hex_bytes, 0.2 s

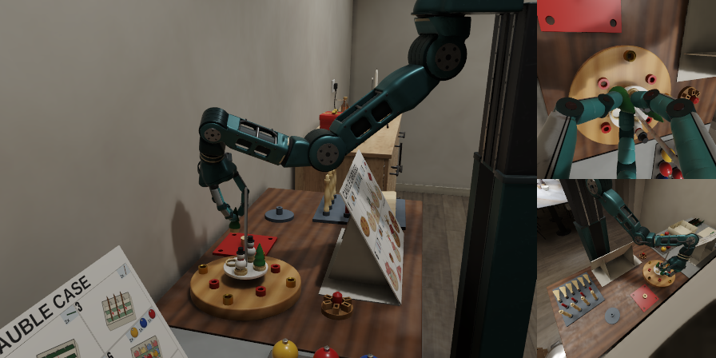R -89 440 1139, 35 94 1, 66 -24 -71, 12, tips 0 -14 152, 12 7 152, -12 7 152. Base. Camera 612, 0 29 96, 100 1 0

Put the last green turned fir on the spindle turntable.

63992983189A8386D3FFC800800800800800800800800800800800800
